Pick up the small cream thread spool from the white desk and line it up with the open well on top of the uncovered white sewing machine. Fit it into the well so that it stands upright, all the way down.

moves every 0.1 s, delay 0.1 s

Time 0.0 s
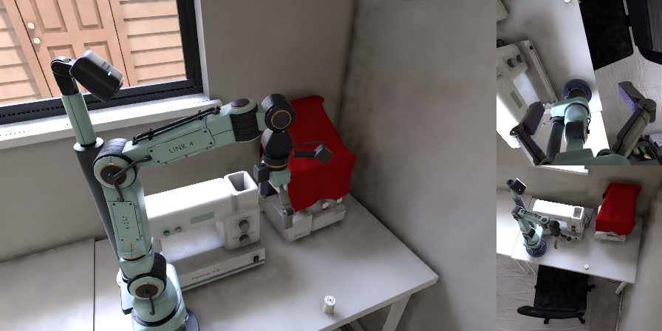C535 R508603362500600500537500407092e443572356

hold
R506502502
R515504506500500500497
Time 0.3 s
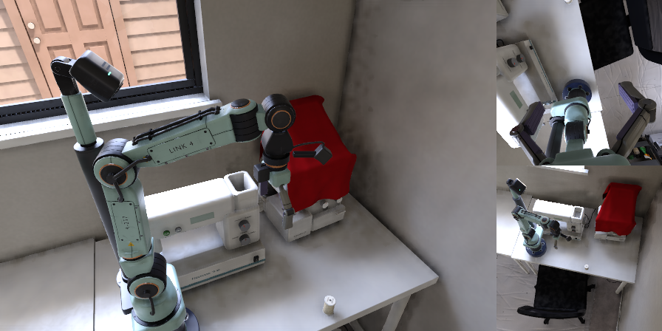C535 R508603362500600500537500407092e443572356

R527512510
R535522513500500500494
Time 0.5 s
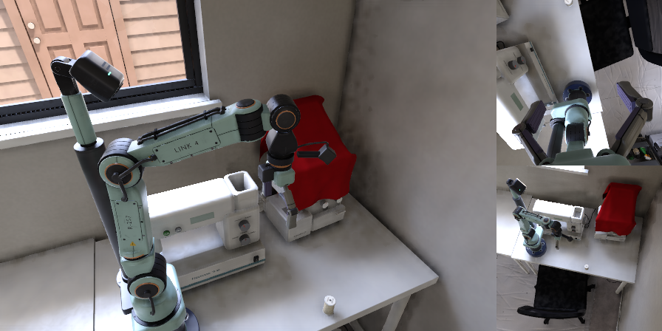C535 R511604363500600500537500407089e445572357

R538534514
R537543514500500500494
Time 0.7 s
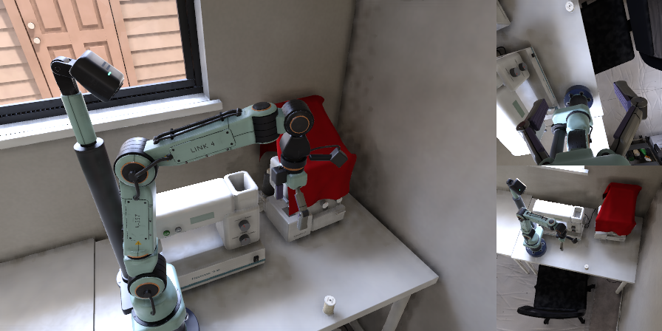C535 R519610366500600500537500407083e453573359

R534549513
R532552512500500499493
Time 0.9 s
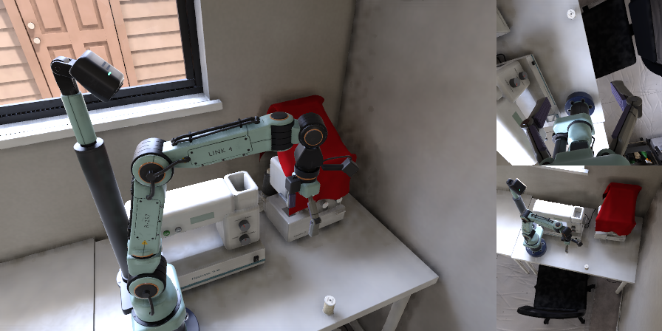C535 R524616368499600500537500407078e456573360

R529554511
R527555510500499499494
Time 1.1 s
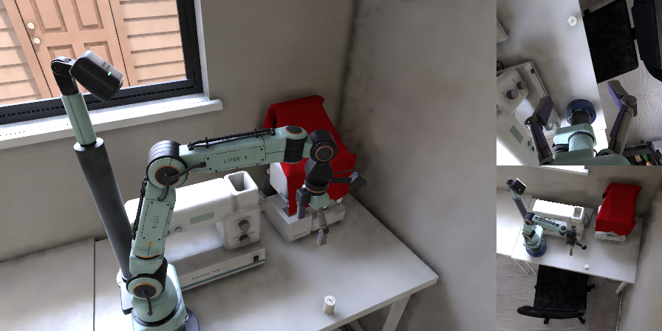C535 R530626370500600500537500407071e462575360

R524557509
R523558509500500500493
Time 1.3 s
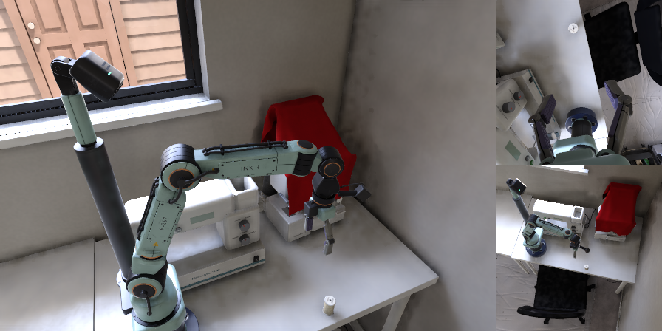C535 R535636372500600500538500407066e467577360

R521558508500500500500
R520558508
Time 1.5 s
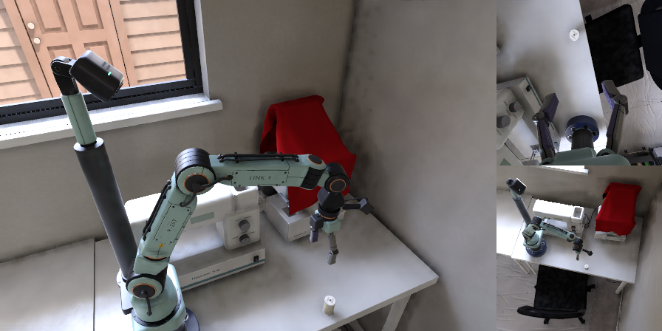C535 R539646373500600500538500407059e473579360

R519558507
R517559507
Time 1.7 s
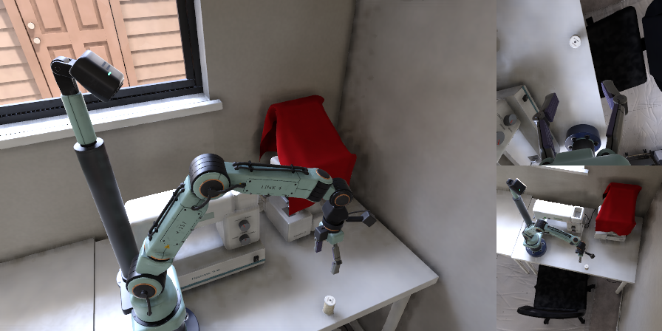C535 R542657374499600500538500408059e479583361

R516560506
R515560506
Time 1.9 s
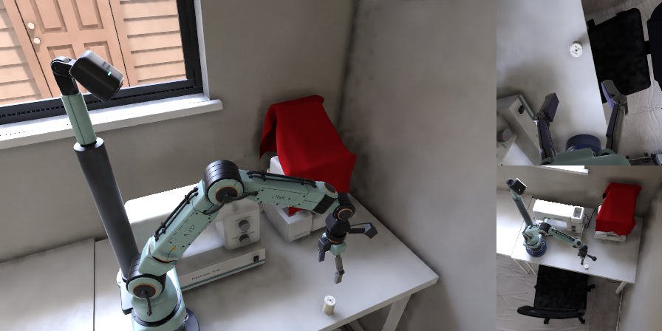C535 R546670376499600500538500408059e487589363

R513557505
R510552504
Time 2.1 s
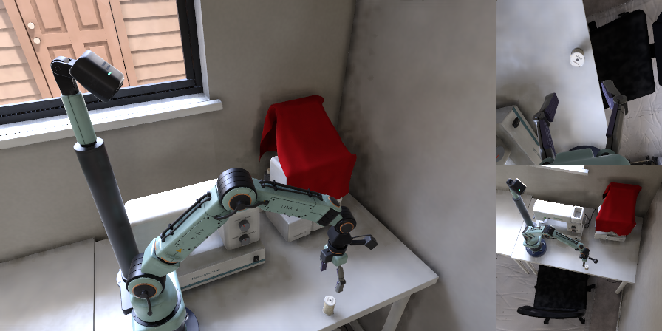C535 R548678377499600500538500408059e490592363

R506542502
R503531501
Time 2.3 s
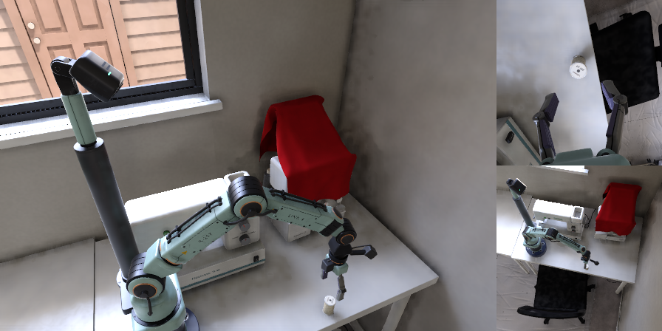C535 R550688377499600500538500408059e495597364

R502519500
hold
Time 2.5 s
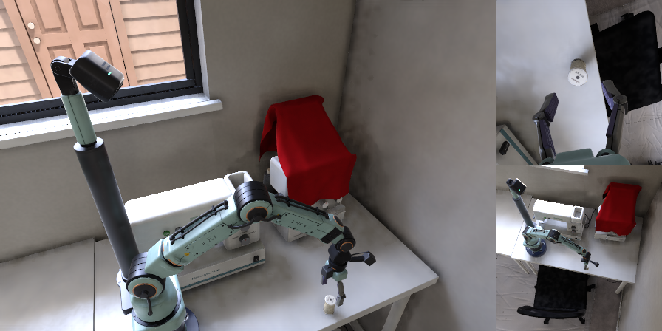C535 R550693377500600500538500408059e498601365

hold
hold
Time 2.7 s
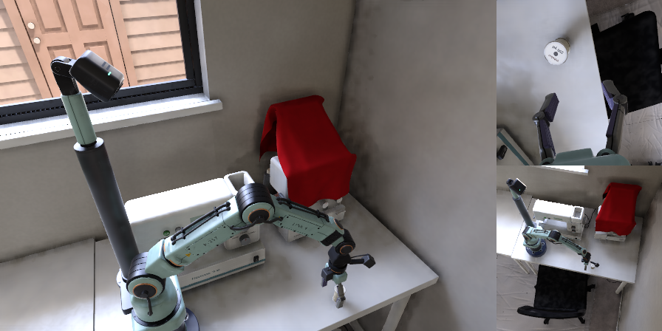C535 R550694377500600500538500408059e499602365

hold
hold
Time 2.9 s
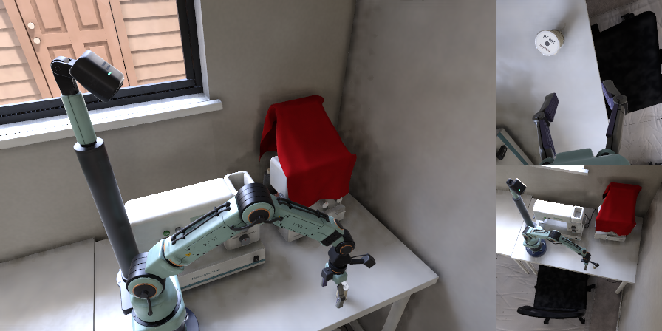C535 R550694377500600500538500408059e499602365

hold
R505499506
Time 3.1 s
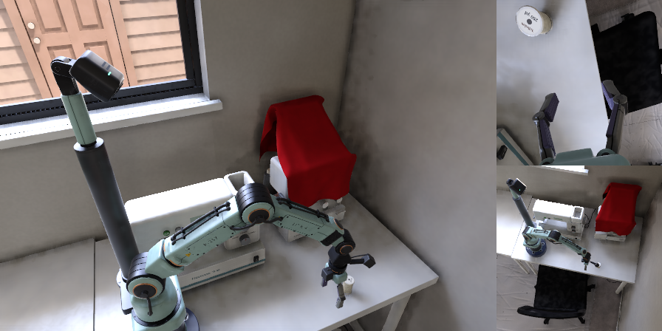C535 R550694377500600500538500408059e499602365

R511498511
R520498519
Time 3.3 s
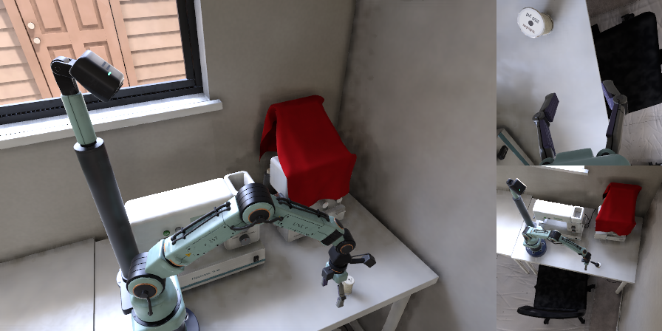C535 R551694378500600500538500407059e499602365

R525500523
R530504528
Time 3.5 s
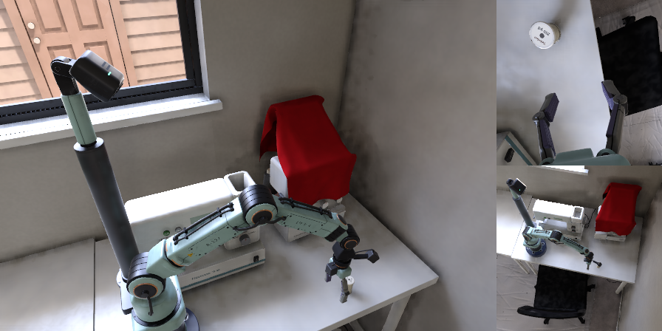C535 R555693382500600500538500408059e500605367

R531509529
R526516525501499499500
